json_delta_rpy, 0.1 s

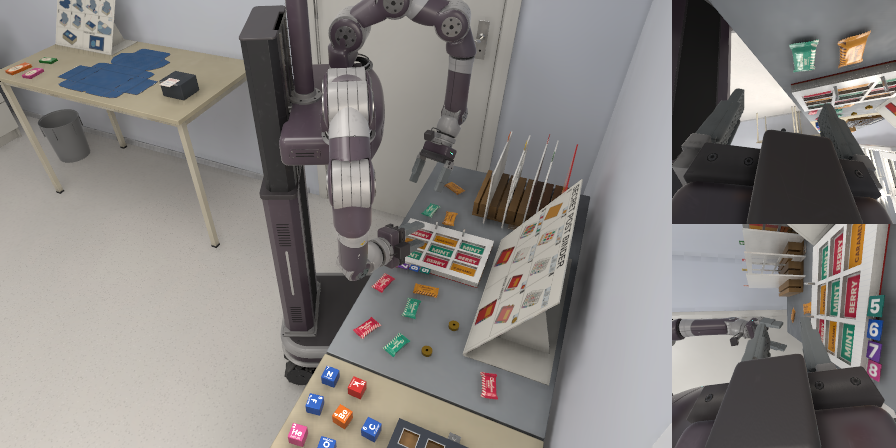R 232 -281 136, 73 66 -20, 3 -32 -95, 40. L 285 5 85, -37 -52 -77, 63 -75 21, 94. Base. Camera 100 -1232 1016, -6 75 -66, 100 4 -5

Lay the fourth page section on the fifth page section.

{"right": {"position": {"x": 19.9, "y": 8.1, "z": 5.8}, "rotation": {"roll": -4.1, "pitch": -1.6, "yaw": 3.3}}, "left": {"position": {"x": 0.3, "y": -0.1, "z": -0.1}}}
